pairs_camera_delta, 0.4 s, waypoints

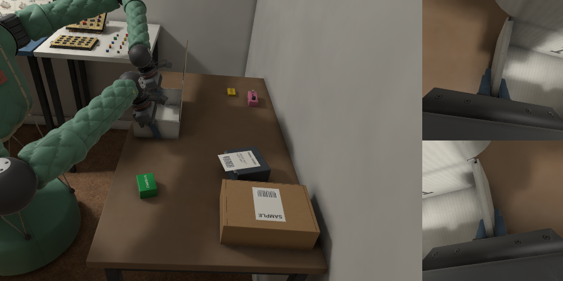R -193 -26 1142, 32 75 58, 2 61 -80, 9. L -200 -172 1326, 35 74 58, 2 61 -79, 9. Base. Camera 704, 9 -79 -60

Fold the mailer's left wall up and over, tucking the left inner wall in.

R: position x=+1 y=+7 z=+5 rotation rx=+0.1 ry=+0.6 rz=-1.1 grip=-2 | L: position x=-2 y=+16 z=+12 rotation rx=-0.2 ry=+0.2 rz=+0.1 grip=-1 | base forward=+0 left=+0 turn_left=+0.0
